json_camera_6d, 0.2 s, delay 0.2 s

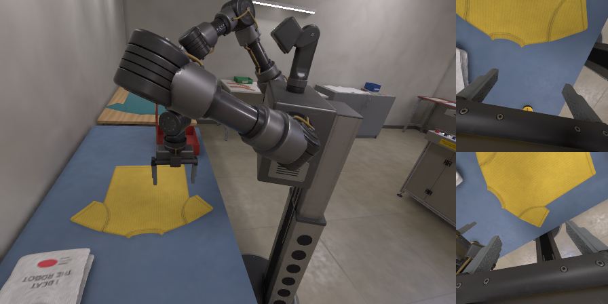R -195 -118 847, -12 88 46, 10 -45 89, 110. L -176 92 757, -12 88 47, 96 -1 27, 110. Base. Camera 714, 12 -88 -46
{"right": {"position": [-0.195, -0.118, 0.847], "rotation": [-0.987, -0.155, 0.038, 0.105, -0.452, 0.886], "gripper": 0.110}, "left": {"position": [-0.176, 0.092, 0.757], "rotation": [-0.240, -0.481, 0.843, 0.963, -0.009, 0.269], "gripper": 0.110}, "base": [0.000, 0.000, 0.000]}

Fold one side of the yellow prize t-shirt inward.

{"right": {"position": [-0.197, -0.114, 0.872], "rotation": [-0.980, -0.178, 0.084, 0.156, -0.444, 0.882], "gripper": 0.104}, "left": {"position": [-0.172, 0.097, 0.770], "rotation": [-0.240, -0.481, 0.843, 0.963, -0.009, 0.269], "gripper": 0.104}, "base": [0.000, 0.000, 0.000]}
